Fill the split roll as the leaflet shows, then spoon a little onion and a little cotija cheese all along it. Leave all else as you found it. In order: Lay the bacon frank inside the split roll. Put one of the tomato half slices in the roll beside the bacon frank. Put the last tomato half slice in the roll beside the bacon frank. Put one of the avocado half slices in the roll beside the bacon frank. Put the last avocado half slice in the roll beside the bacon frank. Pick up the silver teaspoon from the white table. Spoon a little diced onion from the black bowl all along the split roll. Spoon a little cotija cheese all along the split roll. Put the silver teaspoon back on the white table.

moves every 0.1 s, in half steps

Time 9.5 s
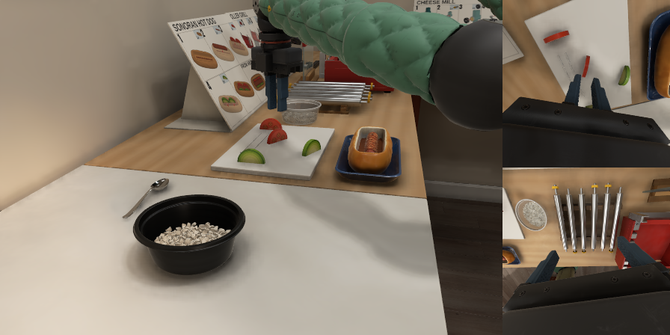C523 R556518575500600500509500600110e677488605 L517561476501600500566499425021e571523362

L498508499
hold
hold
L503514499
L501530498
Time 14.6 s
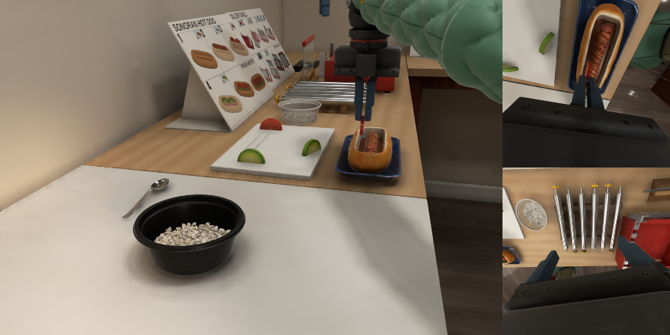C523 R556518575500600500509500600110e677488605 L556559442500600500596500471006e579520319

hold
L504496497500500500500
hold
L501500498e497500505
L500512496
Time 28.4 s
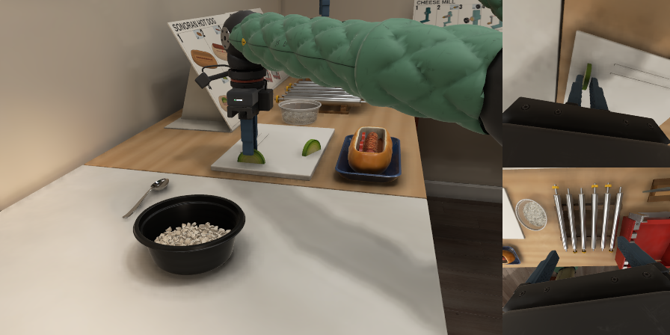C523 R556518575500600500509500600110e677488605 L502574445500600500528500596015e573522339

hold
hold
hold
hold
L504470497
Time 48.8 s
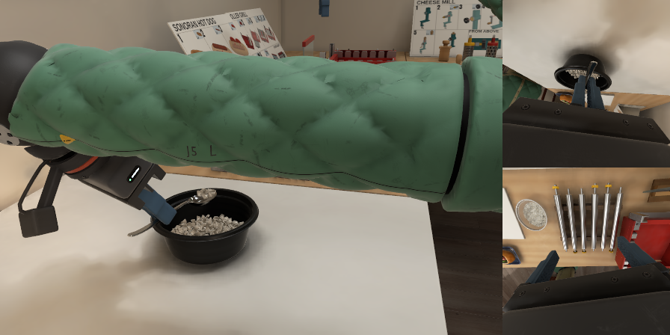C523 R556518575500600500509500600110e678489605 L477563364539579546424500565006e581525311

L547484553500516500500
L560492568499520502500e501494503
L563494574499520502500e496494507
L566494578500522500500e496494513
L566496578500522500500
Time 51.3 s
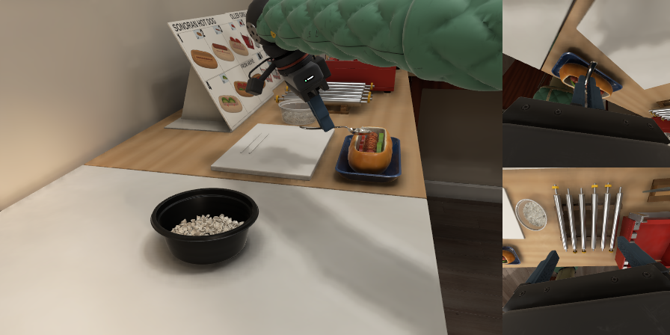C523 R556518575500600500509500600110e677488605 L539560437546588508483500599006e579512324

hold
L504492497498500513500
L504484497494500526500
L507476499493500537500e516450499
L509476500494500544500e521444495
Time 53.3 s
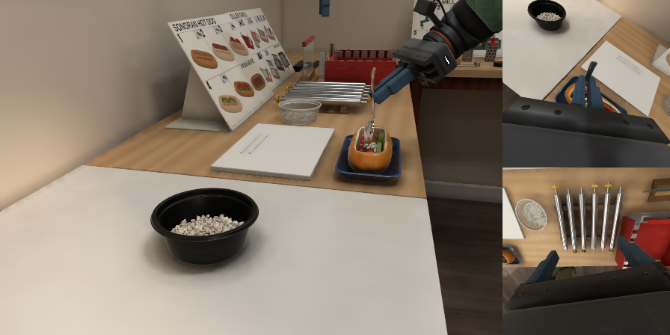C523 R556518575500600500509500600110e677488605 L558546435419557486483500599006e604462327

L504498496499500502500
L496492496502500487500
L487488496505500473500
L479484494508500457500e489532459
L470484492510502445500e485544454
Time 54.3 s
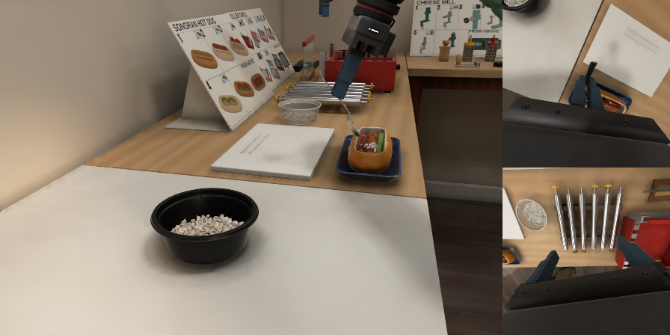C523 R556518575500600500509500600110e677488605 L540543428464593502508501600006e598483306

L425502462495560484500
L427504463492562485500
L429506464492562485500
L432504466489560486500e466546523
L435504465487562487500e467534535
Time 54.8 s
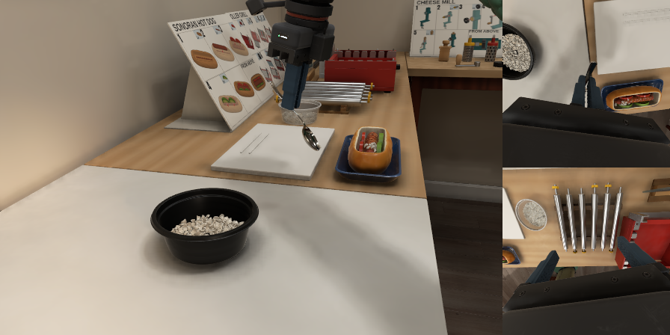C523 R556518575500600500509500600110e677488605 L518545418486598511565501576006e592497304

L439504465486562488500e467528544
L442504464485562490500e468528546
L445506463483562494500e469524549
L446506460480562495500e474518547
L450506457479560496500e477512546
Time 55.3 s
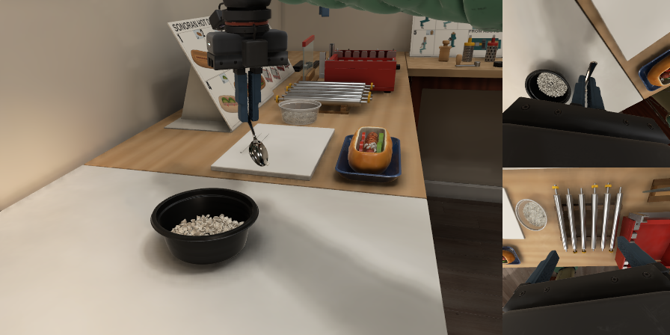C523 R556518575500600500509500600110e677488605 L502547409498600502595501532006e586503313

L454504457481560497500e479512541
L460504460483554498500e482512536
L469508464485544499500e486512529
L482512478490526502500e487514521
L496516491496508503500e491514513
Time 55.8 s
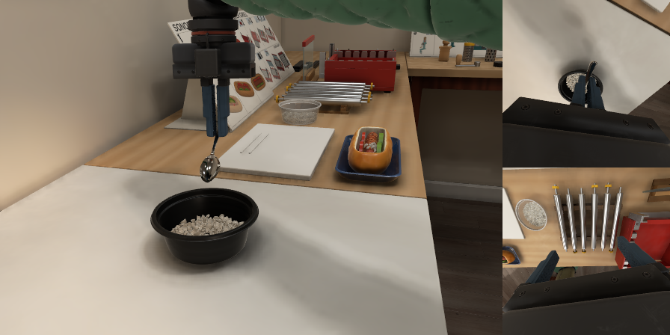C523 R556518575500600500509500600110e677488605 L491551399498599487599500483006e583504318

L502510496
hold
hold
hold
L503502495514500498500
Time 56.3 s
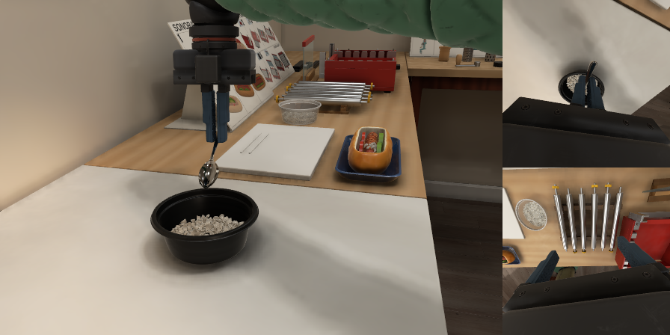C523 R556518575500600500509500600110e677488605 L491552399497599486598500483006e583504318

L503506490530500495500
L504508484538500492500
L504510484542500492500
L503512486544500493500e505564455
L503516486541500494500e504562462
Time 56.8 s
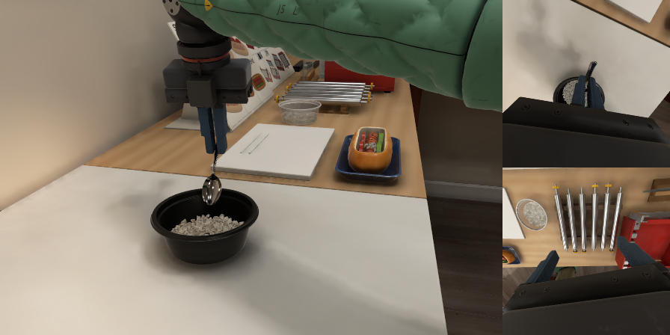C523 R556518575500600500509500600110e677488605 L491555396504598520598500482006e585517304

L503522486527500496500e505550473
L503530486513500497500
L502528487500500500500
L500526487489500504500
L501520485478500504500
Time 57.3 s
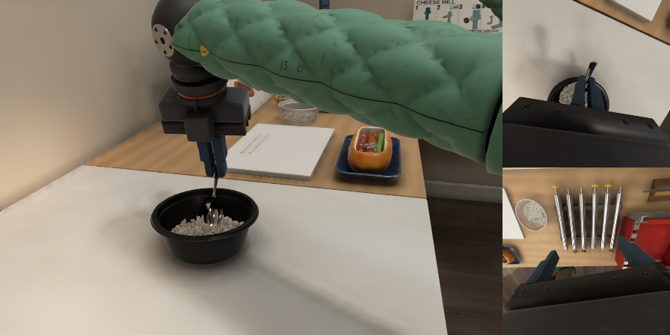C523 R556518575500600500509500600110e677488605 L490563393505596529598500482006e587524298

L501516485470500505500
L499512484470500505500e487476534
L498512481473500504500e487476534
L499510479478500504500
L499508479480500504500
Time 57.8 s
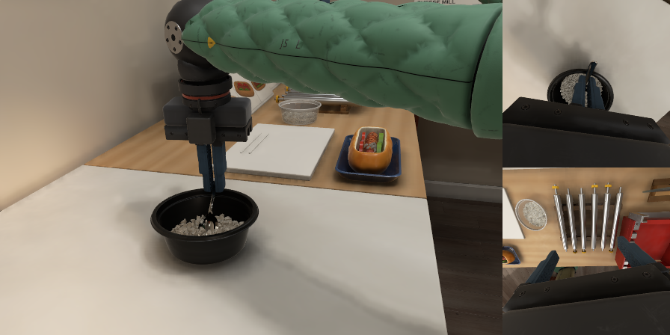C523 R556518575500600500509500600110e677488605 L490568388501600504598500482006e586517303

L500506482483500503500
L500506482486500502500
L499504484487500503500
L499504484487500503500
L502500487483500503500
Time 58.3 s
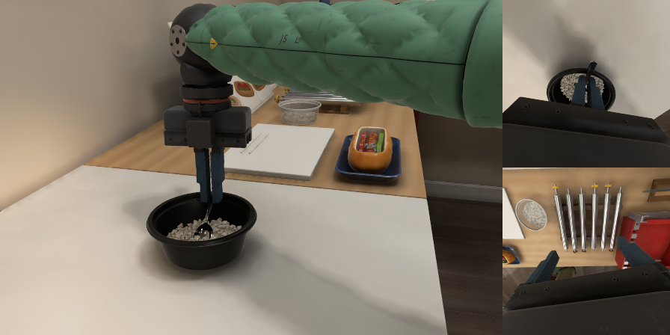C523 R556518575500600500509500600110e677488605 L489570384498599490598500482006e585515305

L502496492478500504500
L501490498470500505500
L502486501463500506500e482468563
L504484502461500507500e482466567
L504484502458500508500e483472570
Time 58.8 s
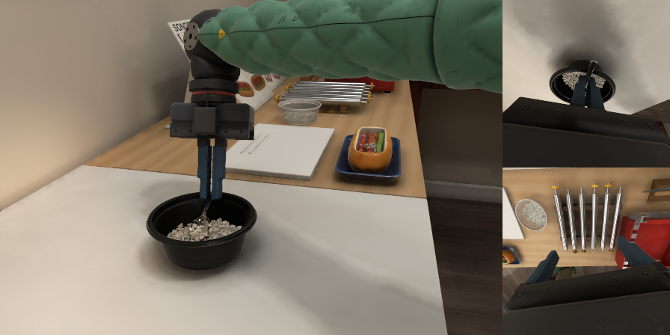C523 R556518575500600500509500600110e677488605 L489568384493592461598500482006e583507316

L504484502461500507500e483478570
L505478503465502507500e486480564
L511470510478504504500e492482547
L524466523490508502500
L549470540500520500500
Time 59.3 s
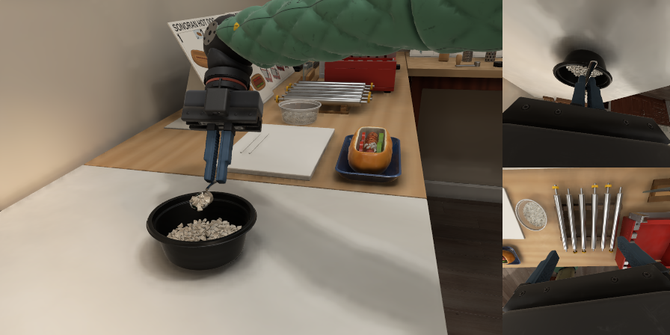C523 R556518575500600500509500600110e677488605 L491562387487579440598500479006e583498326

L572480556503530499500
L581486565503534499500e509482496
L584492573504534497500e506482505
L582498577504530497500e500490513
L577498574504528497500e495496520
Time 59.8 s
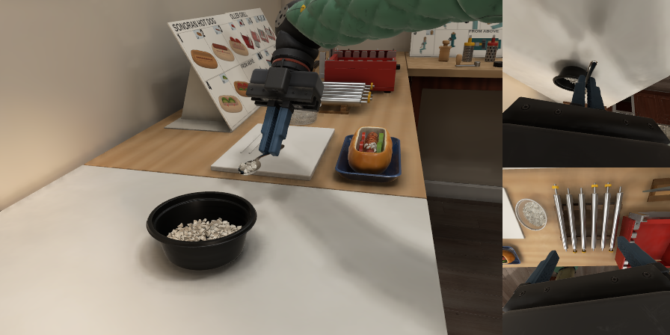C523 R556518575500600500509500600110e677488605 L510559403472580447589500453006e586492323

L576500576504526497500e494494526
L575502573504522497500
L575502573502520496500
L571502572501518498500
L573502573503516499500
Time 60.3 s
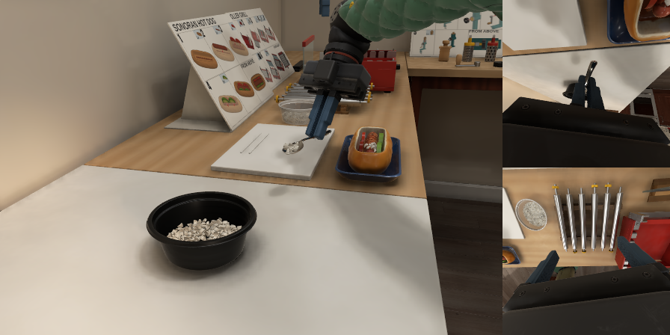C523 R556518575500600500509500600110e677488605 L532560426462582456575500434006e586489330

L574502571503514499500e488498550
L574500571501514498500e489494557
L575498569501510498500e488498559
L579498571501508498500e488498563
L578496568501508498500e491498567
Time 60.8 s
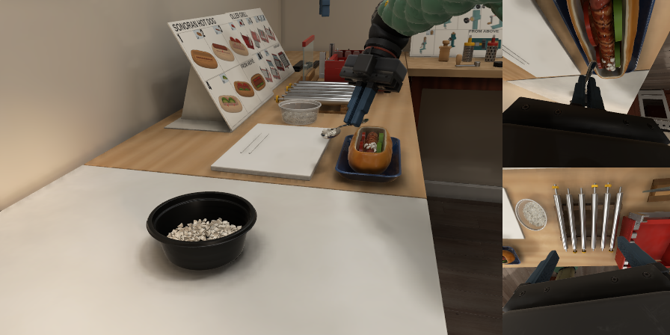C523 R556518575500600500509500600110e677488605 L553561446458582462567500426006e584487343

L578494564501506498500e504472572
L580494563503504499500e518450581
L585490563e515462581
L580490558e505488574
L566492547502500496500e499502560
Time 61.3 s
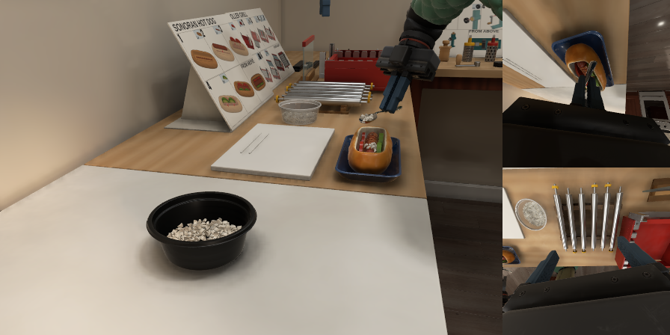C523 R557518575500600500509500600110e677488605 L574559463457583464564500423006e587477362

L547496530503500495500
L526502515509500491500
L510506503512500486500
hold
L501498498504500497500
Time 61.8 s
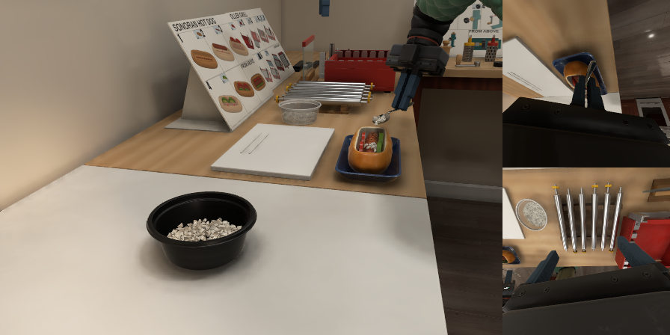C523 R556518575500600500509500600110e677487605 L581560468464588469564499423006e585481363

hold
L503496499
hold
hold
L500498496
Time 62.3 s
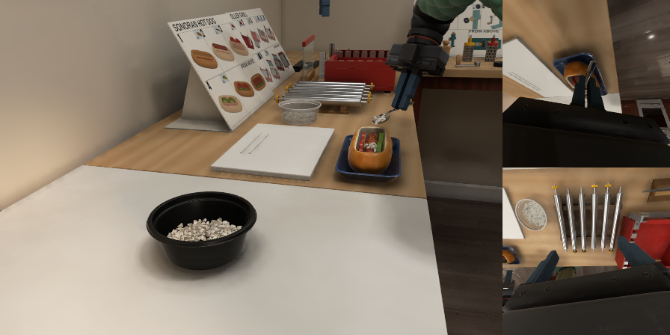C523 R556518575500600500509500600110e677488605 L581560468464588470564500423006e585481362

hold
L502496496
hold
hold
hold
L501492498509500491500
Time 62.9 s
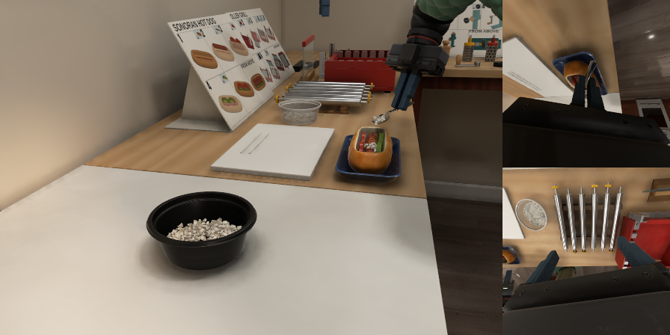C523 R556518575500600500509500600110e677488605 L580560467464588470564500423006e585481362

L501484498517500479500
L498480495523500471500
L496476494530500468500e476560436
L492476494531500464500e478568433
L490476493531500464500
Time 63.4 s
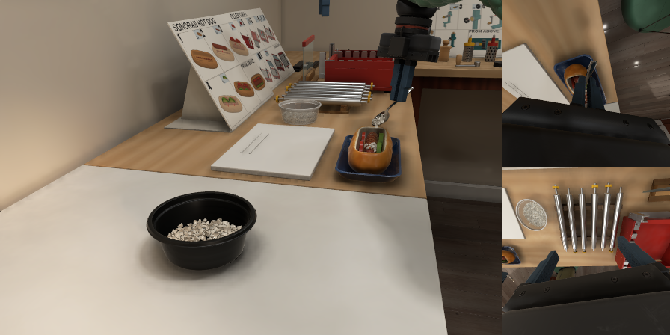C523 R556518575500600500509500600110e677488605 L579555467490599492564500423006e581493345

L487476494530500463500
L487474494530500463500
L486478493531500464500
L484480492531500464500e486588457
L482482491531500464500e489584463
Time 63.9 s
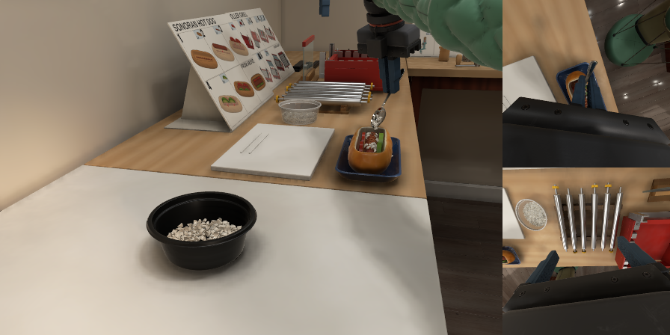C523 R556518575500600500509500600110e677488605 L575550465524595520564500423006e577515330

L482482491531500464500
L483486489530500463500
L481488488530500463500
L479490485531500464500
L477494484531500464500e500598482
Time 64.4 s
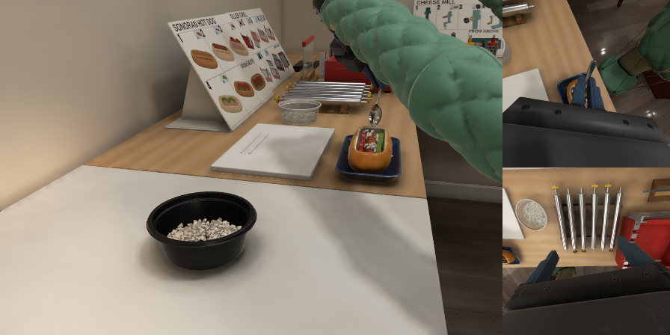C523 R556518575500600500509500600110e677488605 L569546462553572544564500423006e575539321

L483496485524500470500
L488498487517500479500
L496498494510500489500
L501496498501500498500
L508492502490500511500
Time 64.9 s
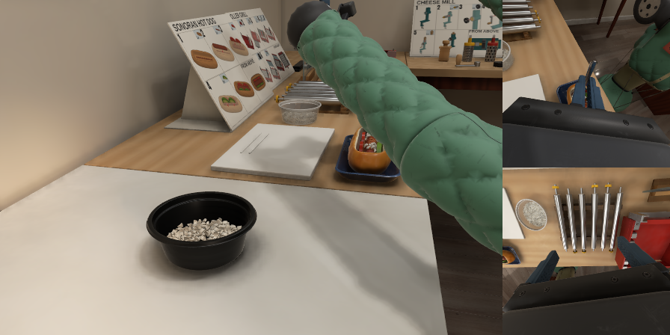C523 R556518575500600500509500600110e677488605 L565546460564556553564500423006e576551319

L516486508481500524500
L523484516470500537500e492402534
L524482514464500545500e495378540
L508484493463504546500e504386529
L485490463470508543500e510410512
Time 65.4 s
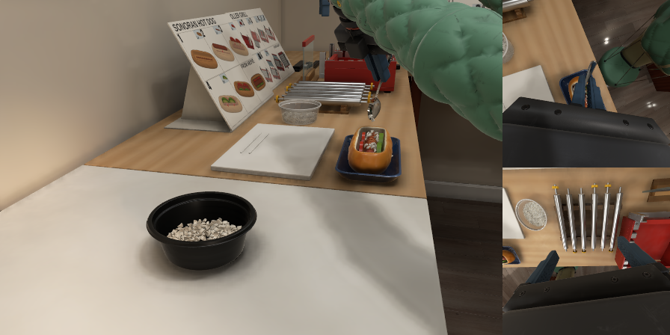C523 R556518576500600500509500600110e677488605 L569543463540585533563500422006e576525324

L459498430479512532500e514452485
L441500408487514522500e516482463
L434504400491516518500e515500456
L436502401491516518500e516504454
L437504403491516518500e517502457
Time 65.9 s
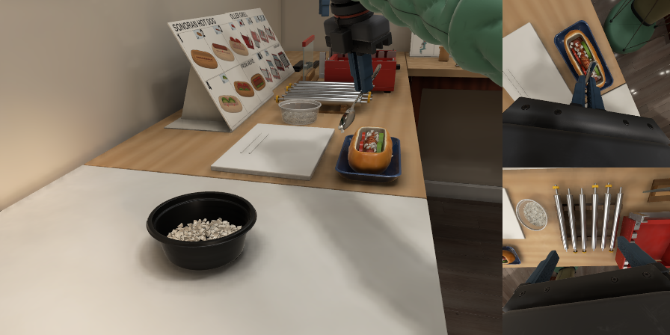C523 R556518575500600500509500600110e677488605 L555544442523595518553503415006e581518313

L438504406491516518500e518500460
L437502403491516518500e518504460
L435504398491516518500e519506458
L435506398491516518500e518510460
L434506400491516518500e519508462
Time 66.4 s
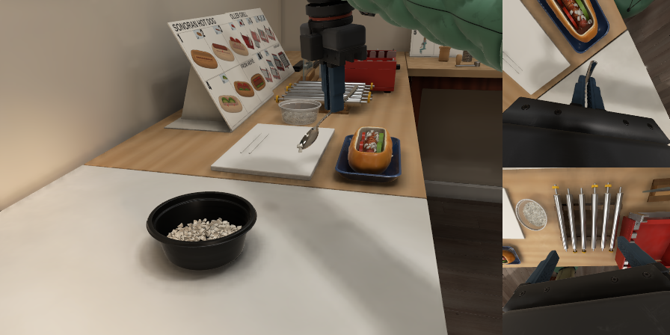C523 R556518575500600500509500600110e677488605 L535546413508599507538504407006e588518299

L435506402492516516500e521506463
L435504402493516519500e520508465
L434504400493516519500e520510465
L438506402492516516500e517510471
L442506410492514516500e515510474
